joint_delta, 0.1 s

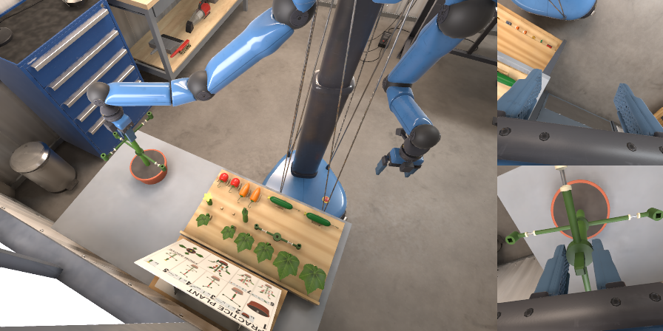R joints 74 44 56 0 -101 -45, 247 -791 295, -1 0 -100, 48 88 -1, 32. L joints 0 -24 136 0 -112 0, 274 216 244, 0 0 -100, 0 100 0, 94. Torso joints 845. Base. Camera 813 -245 1158, -49 -7 -87, -11 99 -2

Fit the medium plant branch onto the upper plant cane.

R500501498500501500516 B500500500
